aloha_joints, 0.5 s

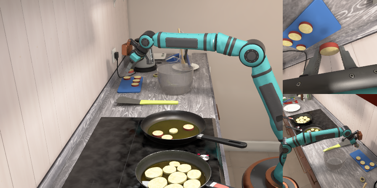R joints 41 19 70 -6 55 10, 739 -624 137, 37 -45 -81, 76 65 -1, 46. Camera 1311 1169 717, -31 -88 -37, -93 35 -5
[0.723, 0.340, 1.217, -0.107, 0.968, 0.176, 0.42]

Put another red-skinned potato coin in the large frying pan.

[0.623, 0.199, 1.402, 0.074, 0.926, -0.135, 0.40]
